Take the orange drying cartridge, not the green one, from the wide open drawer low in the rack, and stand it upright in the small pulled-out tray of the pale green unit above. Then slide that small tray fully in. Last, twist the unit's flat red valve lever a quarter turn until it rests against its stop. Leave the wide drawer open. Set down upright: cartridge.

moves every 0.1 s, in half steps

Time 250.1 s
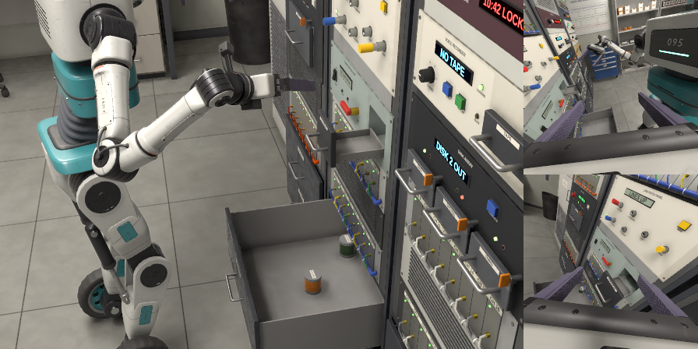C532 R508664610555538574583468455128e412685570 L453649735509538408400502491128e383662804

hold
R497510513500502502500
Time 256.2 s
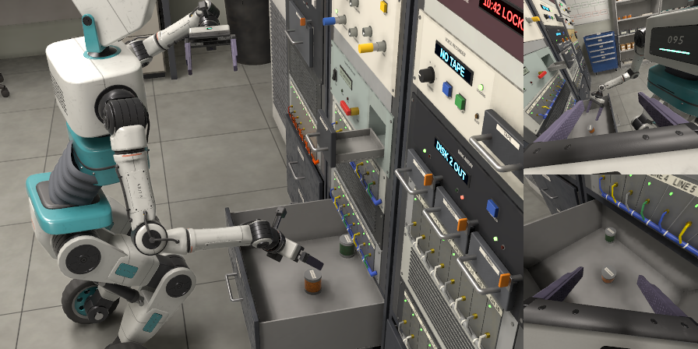C532 R517824653544574551576500435128e416759599 L453704735509538408400502491128e382716804

R500528500e499540496 L500526500e504534501
R500520500e500526498 L500516500e504522501
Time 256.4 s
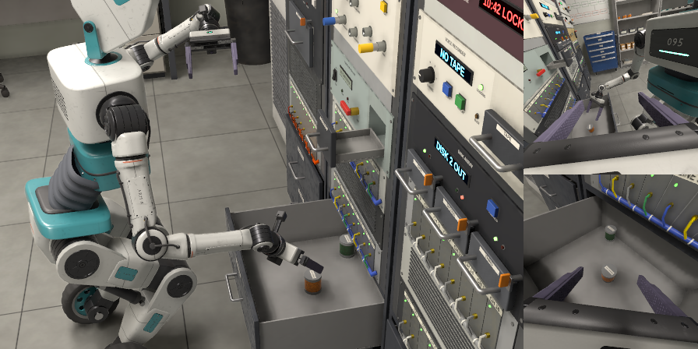C532 R517828653544574551576500435128e416763598 L453708735509538408400502491128e383720804

Re500510500 L500508500
hold
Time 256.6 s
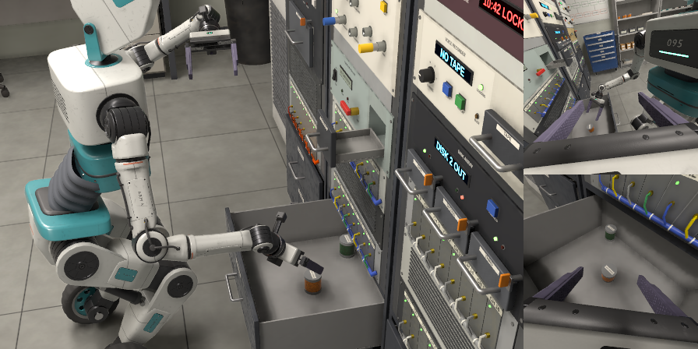C532 R517828653544574551576500435128e416765598 L453708735509538408400502491128e383721804

hold
hold
hold
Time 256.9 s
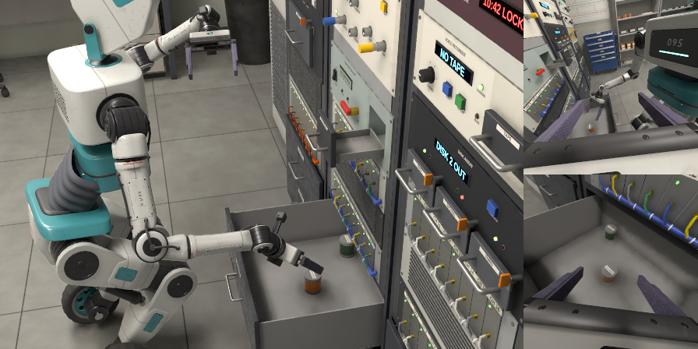C532 R517828653544574551576500435128e416765598 L453708735509538408400502491128e383721804

R506522509
R514546518
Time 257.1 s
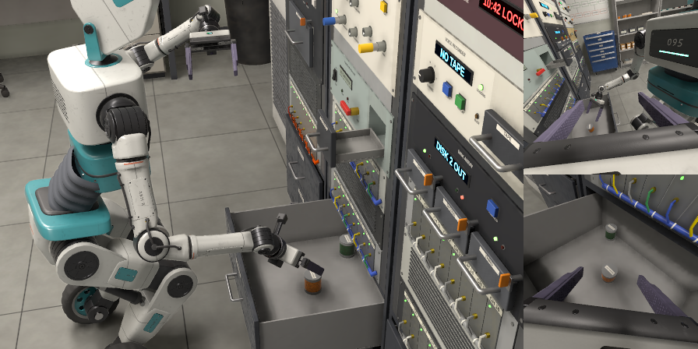C532 R518831655544574552576500435128e417765599 L453708735509538408400502491128e383721804

R521566524500498500500
R525580530
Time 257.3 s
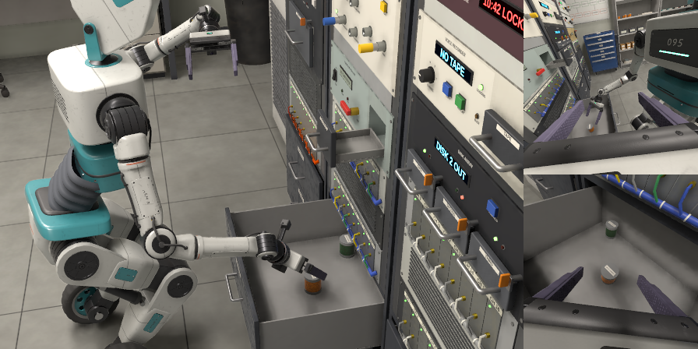C532 R521839657543573552577500436128e421766603 L453708735509538408400502491128e383721804

R527582533
R527576531
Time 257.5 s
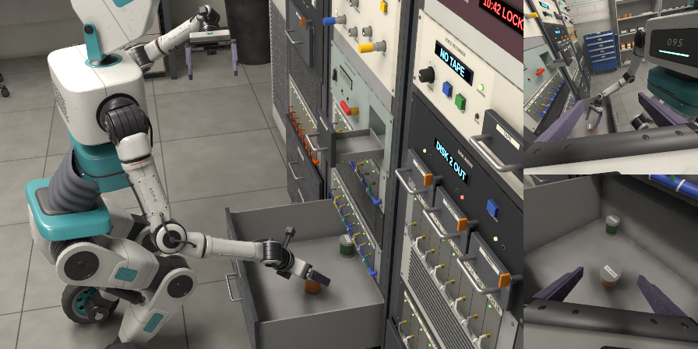C532 R524848661543573552577500436128e427766609 L453708735509538408400502491128e383721804

R522560526498500500500
R516544519
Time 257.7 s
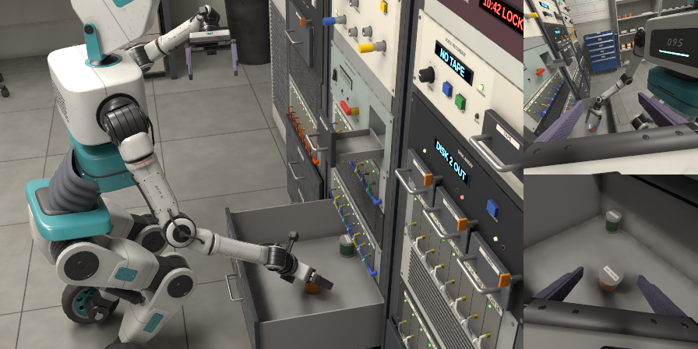C532 R526854664543573552577500436128e432766615 L453708735509538408400502491128e383721804

R513528512
R506518509
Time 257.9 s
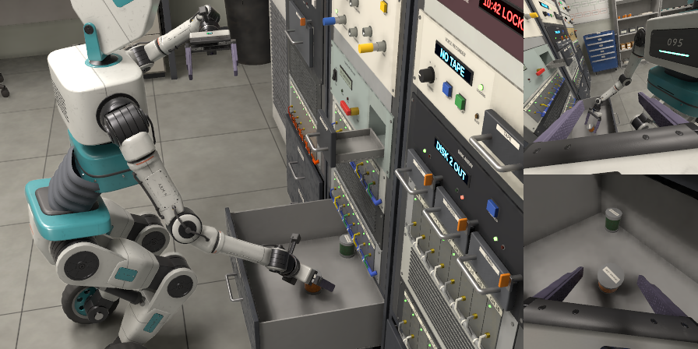C532 R527857665543574552577500436128e436765619 L453708735509538408400502491128e383721804

R503510504500500500500
hold
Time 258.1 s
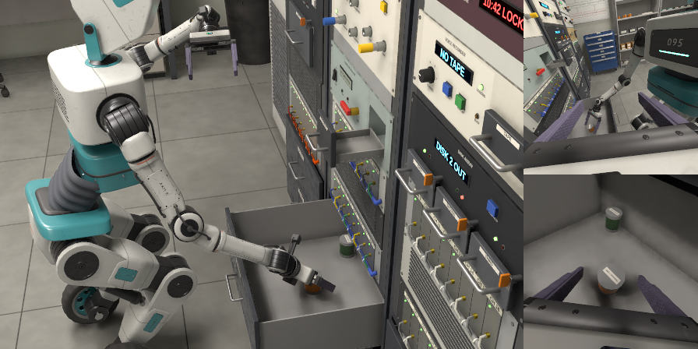C532 R527857666543574552577500436128e437765620 L453708735509538408400502491128e383721804

hold
R500500500
R500500500500500500460
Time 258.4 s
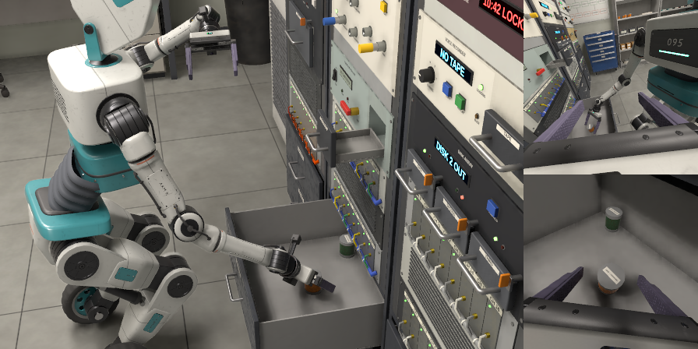C532 R527857666543574552577500436128e437765620 L453708735509538408400502491128e383721804

R500500500500500500460
R500500500500500500460
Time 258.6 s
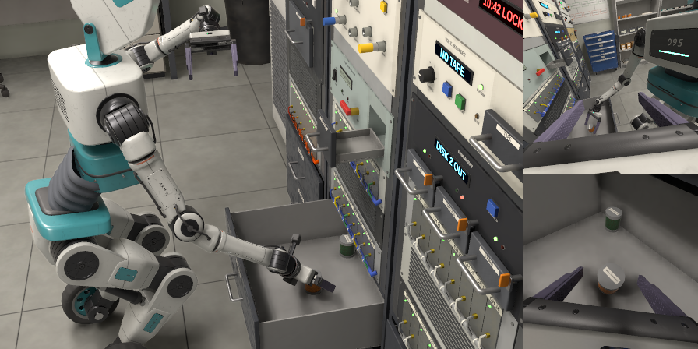C532 R527857666543574552577500436119e437765620 L453708735509538408400502491128e383721804

hold
R500500500500500500460
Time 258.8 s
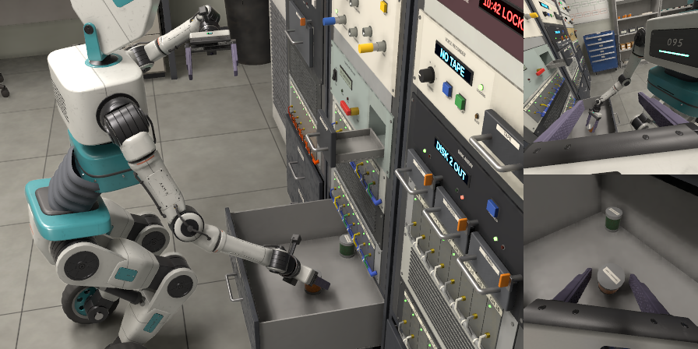C532 R527857666543574552577500436088e437765620 L453708735509538408400502491128e383721804

R500500500500500500460
R500500500500500500460
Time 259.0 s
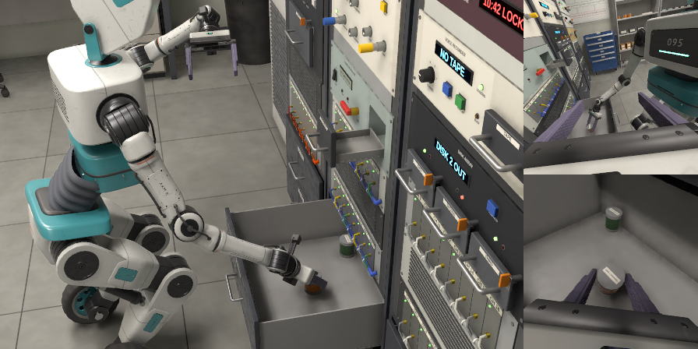C532 R527857666543574552577500436056e437765620 L453708735509538408400502491128e383721804

R500500500500500500460
R500500500500500500490
R500500500500500500490
R500500500500500500490
hold
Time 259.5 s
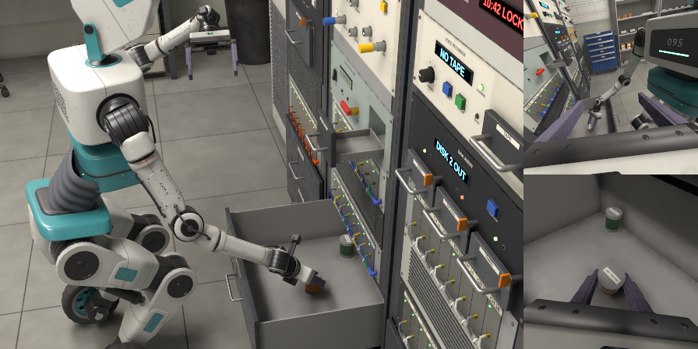C532 R527857666543574552577500436054e437765620 L453708735509538408400502491128e383721804

hold
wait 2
R498474498e478508484
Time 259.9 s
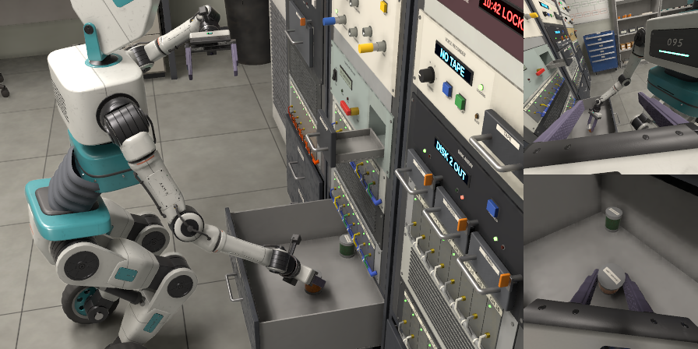C532 R527857666543574552577500436054e437765620 L453708735509538408400502491128e383721804

R494442499e460510464
R493414497e455506450
